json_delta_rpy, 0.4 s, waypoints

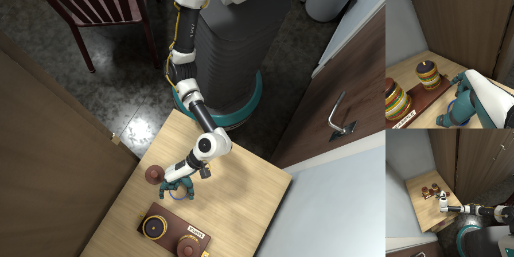R 492 -540 65, 60 -38 -71, -53 -85 0, 56, tips 15 -2 124, 15 94 126, 6 43 74, -10 41 66, -22 39 60. Base. Camera 538 -517 1080, -21 13 -97, 51 86 1

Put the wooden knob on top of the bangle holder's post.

{"arm": {"position": {"x": 4.0, "y": -4.6, "z": -4.5}, "rotation": {"roll": 0.5, "pitch": -0.2, "yaw": 0.0}, "thumb": {"thumb_x": 0.0, "thumb_y": 0.3, "thumb_z": 0.0}, "index": {"index_x": 0.0, "index_y": 0.2, "index_z": 0.0}, "middle": {"middle_x": 0.0, "middle_y": 0.1, "middle_z": -0.5}, "ring": {"ring_x": 0.0, "ring_y": 0.0, "ring_z": 0.1}, "little": {"little_x": 0.9, "little_y": 0.0, "little_z": -0.7}}, "base": {"forward": 35.0, "left": -42.2, "turn_left": -6.6}}
